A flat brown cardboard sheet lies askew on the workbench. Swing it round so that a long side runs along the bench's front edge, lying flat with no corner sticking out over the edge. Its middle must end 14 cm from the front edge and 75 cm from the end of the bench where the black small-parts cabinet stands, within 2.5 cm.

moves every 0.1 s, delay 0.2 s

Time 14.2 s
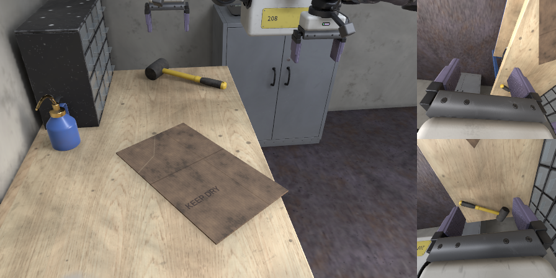C535 R470577501500600500400500492094e431520572 L567583459500600500400500492094e642548488

hold
B500504506
B500513520
B499525538
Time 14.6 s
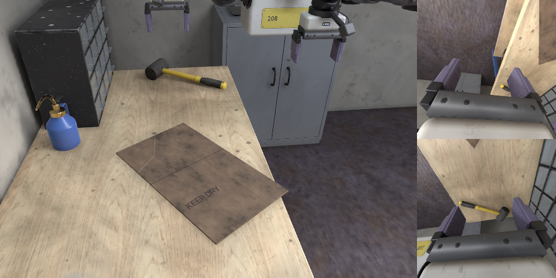C535 R470577501500600500400500492094e431520572 L567583459500600500400500492094e642548488

B499536554
B501542563
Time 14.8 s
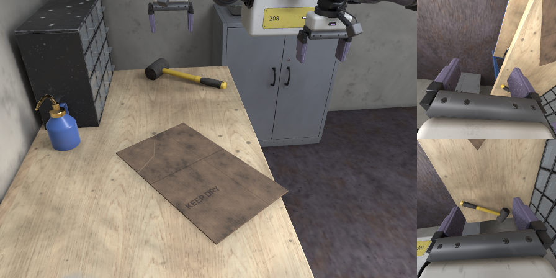C535 R475577498499600500401500488094e433520569 L573583459500600500401500488094e646548490

B503543563
B504537555
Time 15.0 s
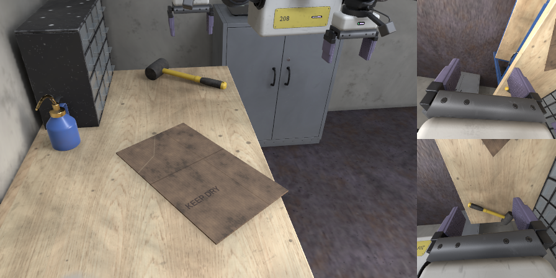C535 R492577491500600500402500480094e441520560 L592583460500600500402500480094e660548496

B505526540
B503513521
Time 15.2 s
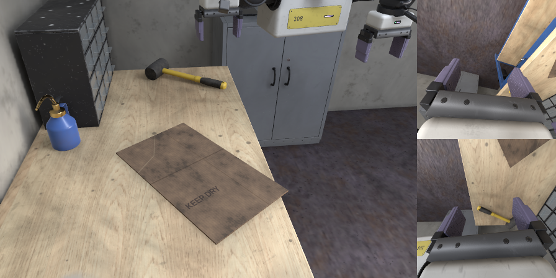C535 R510578484500600500404500471094e454520547 L614583462500600500404500471094e677548505

hold
hold
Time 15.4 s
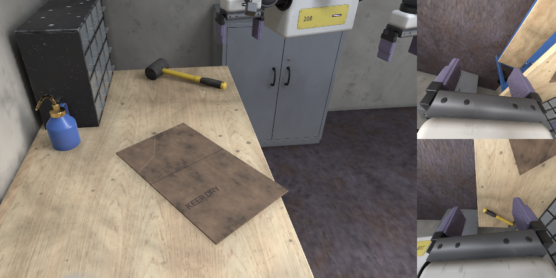C535 R521578480500600500406500466094e463520539 L626583465500600500406500466094e689548512

hold
hold
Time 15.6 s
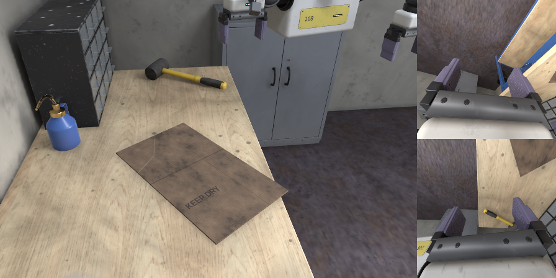C535 R521577480500600500406500466094e465519538 L625583465500600500406500466094e691548513

hold
hold
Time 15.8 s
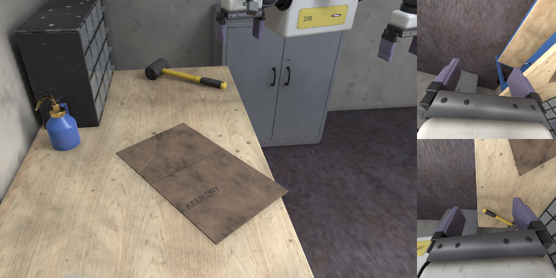C535 R520577480500600500406500466094e464520538 L624583464500600500406500466094e690548513

hold
hold
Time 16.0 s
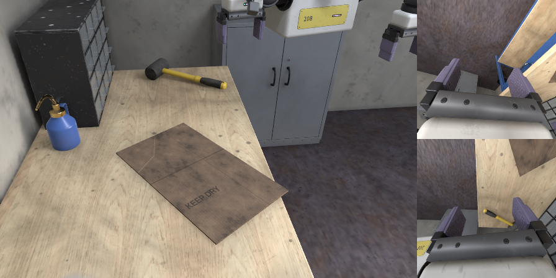C535 R521577480500600500406500466094e464520538 L625583465500600500406500466094e690548513

R494503497500499500500
R486507492500498500500
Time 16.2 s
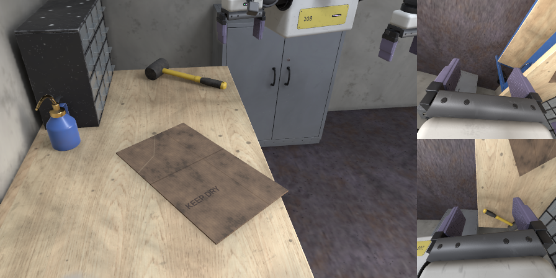C535 R521577480500600500406500466094e464520538 L625583465500600500406500466094e690548513

R474514486500497500500
R465519481500495500500
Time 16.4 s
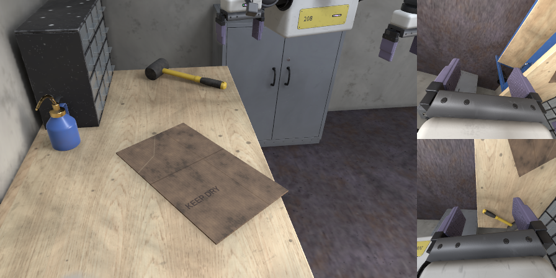C535 R519578479500600500406500465094e464520538 L625583465500600500406500466094e690548513

R461524478500495500500
R460527478500495500500
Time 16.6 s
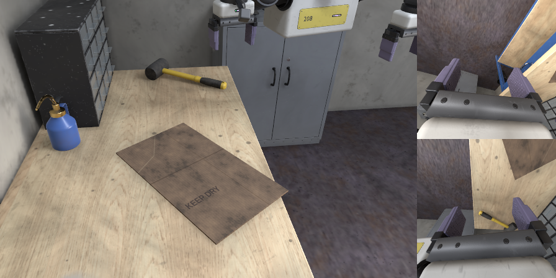C535 R513582476500600500407500463094e463522539 L625583465500600500406500466094e690548513

R460529478500495501500
R460531479499495501500
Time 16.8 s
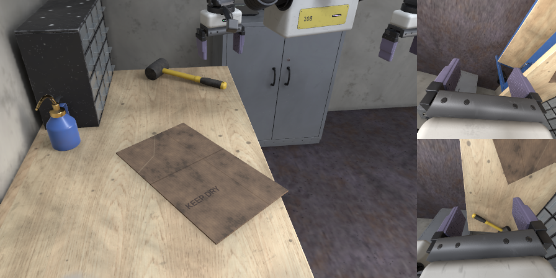C535 R505587472501600501409501460094e461526539 L625583465500600500406500466094e690548513

R462534479499495501500
R464536481500495500500
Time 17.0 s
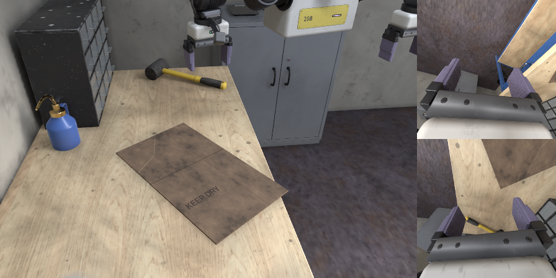C535 R497593467500600501410500456094e460529538 L625583465500600500406500466094e690548513

R468539482500495500500
R470542483499495501500
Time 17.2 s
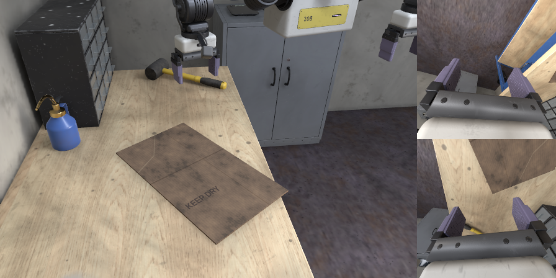C535 R489600463500600500412500453094e459532537 L625583465500600500406500466094e690548513

R473545485499495501500
R477546488500495500500
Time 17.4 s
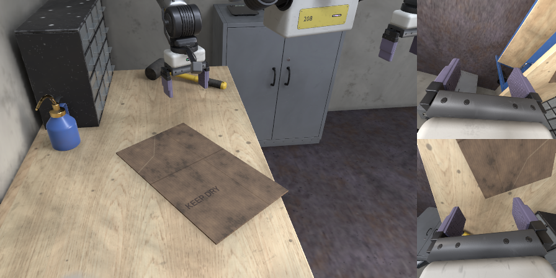C535 R482608460501600500413501450094e458536535 L625583465500600500406500466094e690548513

R483543491500496500500
R489536494500497501500
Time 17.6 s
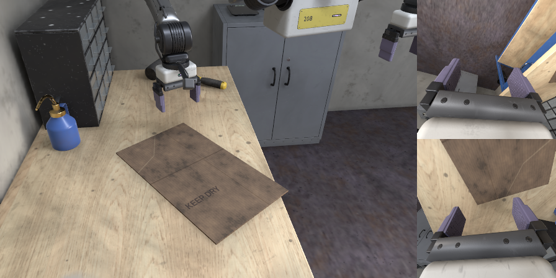C535 R477617457500600500415500447094e458541532 L625583465500600500406500466094e690548513

R493526496499498501500
R496517498
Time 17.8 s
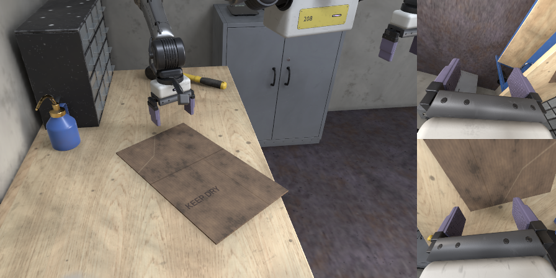C535 R474626455501600500417501444094e457547529 L625583465500600500406500466094e690548513

R498508499
R500502500500500500500
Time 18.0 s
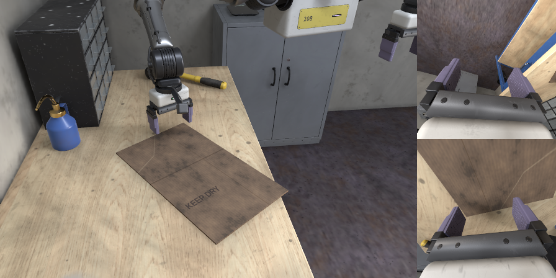C535 R473631455500600500418500443094e457550527 L625583465500600500406500466094e690548513

hold
hold
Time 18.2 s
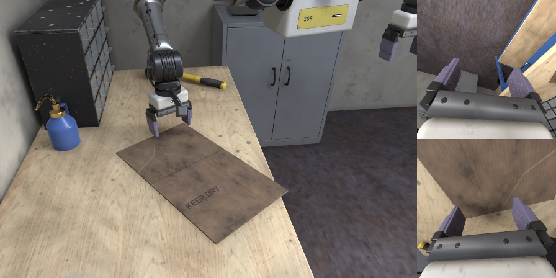C535 R472632455500600500418500443094e457551527 L625583465500600500406500466094e690548513

R500509500
R500518500
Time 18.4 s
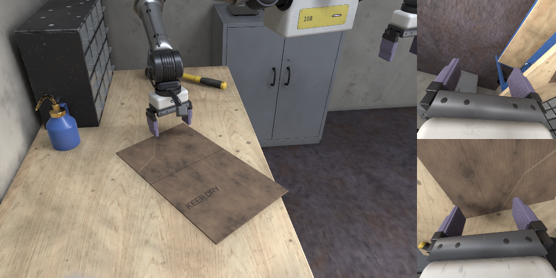C535 R472632455500600500418500443094e457551527 L625583465500600500406500466094e690548513

R500522500
R500520500
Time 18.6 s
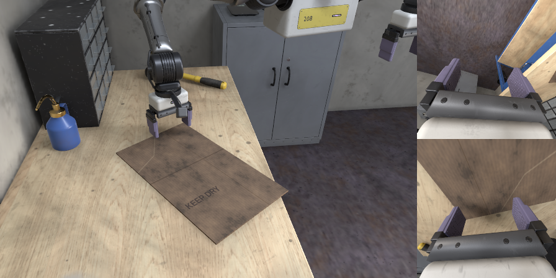C535 R472634455500600500418500443094e457551527 L625583464500600500406500466094e690548513

R500517500
R500513500
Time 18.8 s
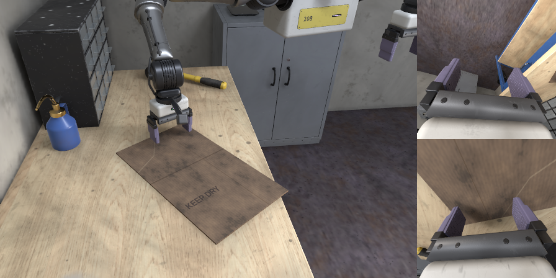C535 R472639455500600500418500443094e457554526 L625583465500600500406500466094e690548513

R504507499500502500500
R510504498500505500500
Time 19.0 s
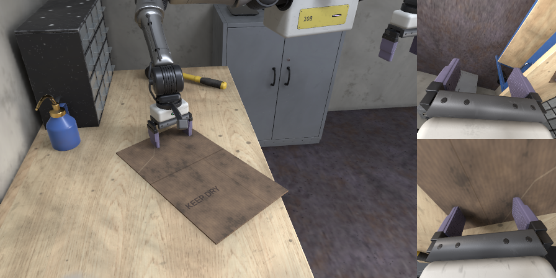C535 R472642454500600500418500443094e458556525 L625583465500600500406500466094e690548513

R520504496500509500500
R528504494500513500500
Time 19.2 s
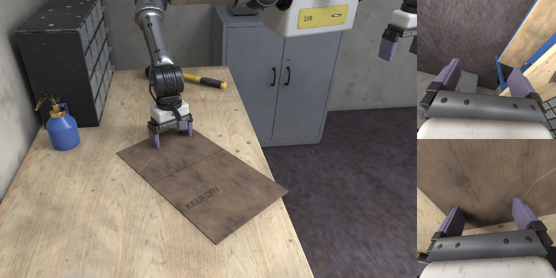C535 R473642454500600500417500445094e458557525 L624583464500600500406500466094e690548513

R534504492500516500500
R536504491500517500500
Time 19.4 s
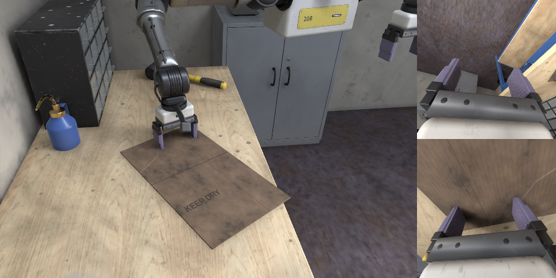C535 R477642453500600500413500451094e458559524 L625583464500600500406500466094e690548513

R537504490500517500500
R537504489500517500500
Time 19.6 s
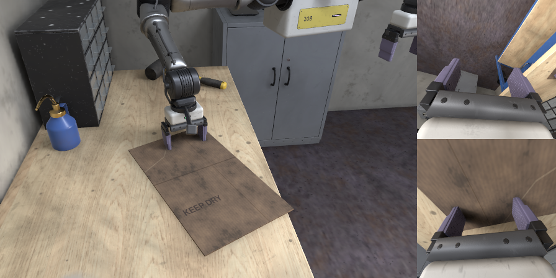C535 R484642451500600500408500462094e458563522 L625583464500600500406500466094e690548513

R538504487500517500500
R537504486500517500500
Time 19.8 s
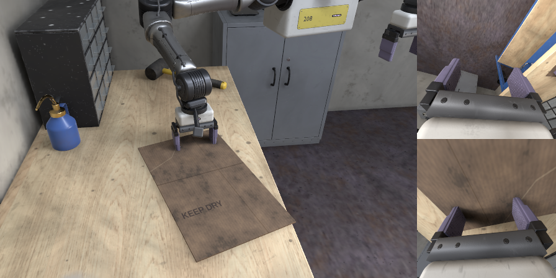C535 R491642448500600500404500473094e459568520 L625583464500600500406500466094e690548513

R534504486500515500500
R529504487500513500500
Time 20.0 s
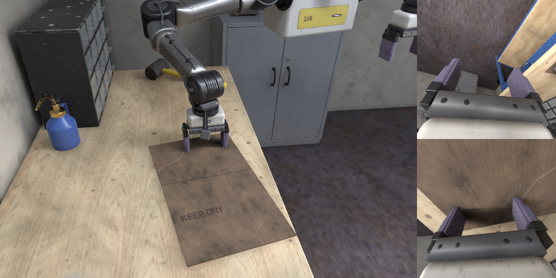C535 R499642445500600500401500485094e462575517 L625583464500600500406500466094e690548513

R521504491500510500500
R514504495500506500500
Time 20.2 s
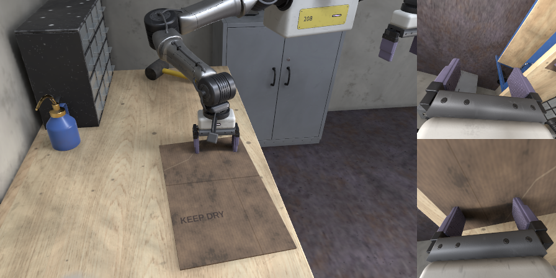C535 R505642442500600500400500495094e465581513 L625583464500600500406500466094e690548513

R507504498500503500500
hold
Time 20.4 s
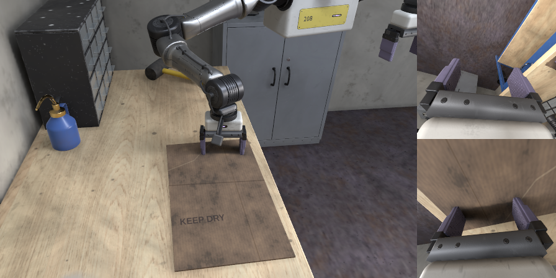C535 R509642440500600500400500502094e467585510 L625583464500600500406500466094e690548513

hold
R501496501
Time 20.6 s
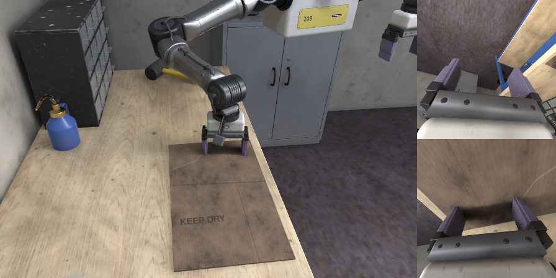C535 R510642440500600500400500503094e468586509 L625583464500600500406500466094e690548513

R500485502
R497465506
R492451511
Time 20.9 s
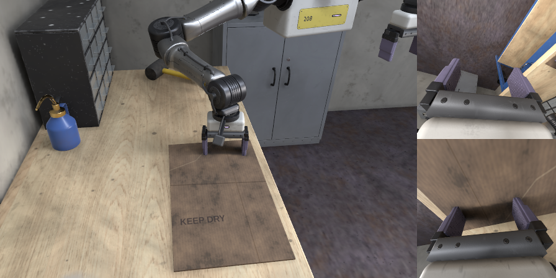C535 R510642440500600500400500503094e468586509 L625583464500600500406500466094e690548513

R486448520
R483455528
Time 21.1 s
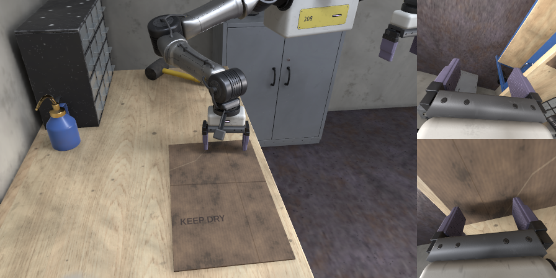C535 R510636441500600500400500503094e467583510 L625583465500600500406500466094e690548513

R484469526
R488482519
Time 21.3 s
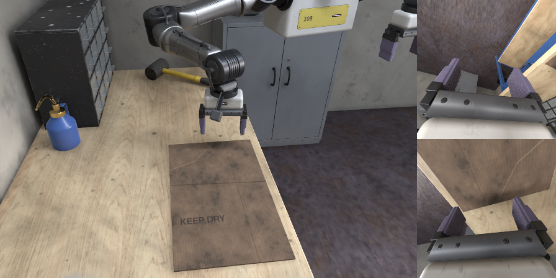C535 R508625445500600500400500503094e463576514 L625583464500600500406500466094e690548513

R495493509
R499498503
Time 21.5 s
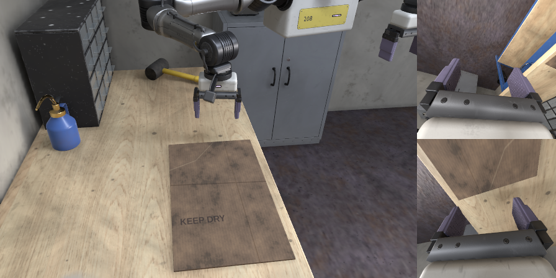C535 R504618451499600500400499503094e460566519 L625583465500600500406500466094e690548513

hold
hold
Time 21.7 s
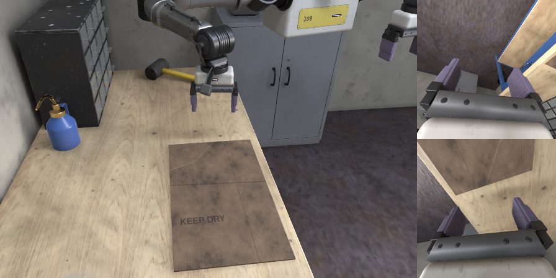C535 R503616453500600500400500503094e459562521 L625583465500600500406500466094e690548513

hold
hold
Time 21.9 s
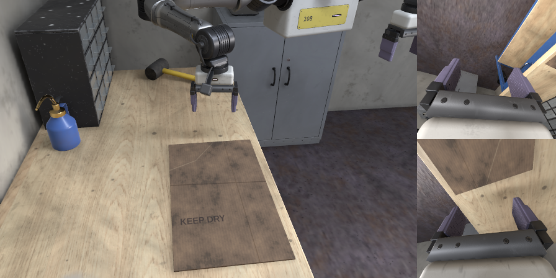C535 R503616453500600500400500503094e459562521 L625583465500600500406500466094e690548513

hold
hold
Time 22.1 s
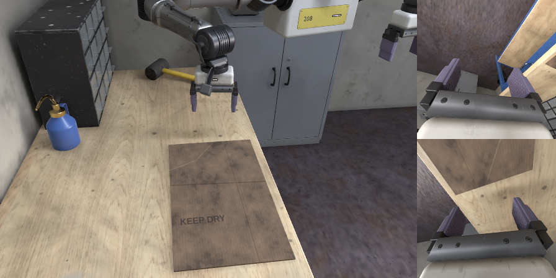C535 R503616453500600500400500503094e459562521 L625583465500600500406500466094e690548513

hold
hold
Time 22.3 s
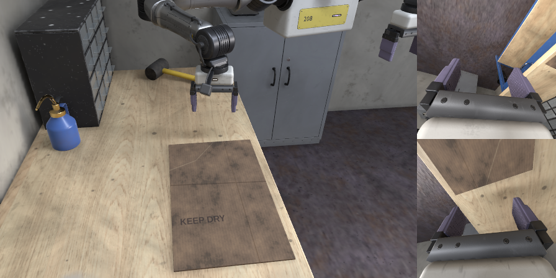C535 R503616453500600500400500503094e459562521 L625583465500600500406500466094e690548513

hold
hold
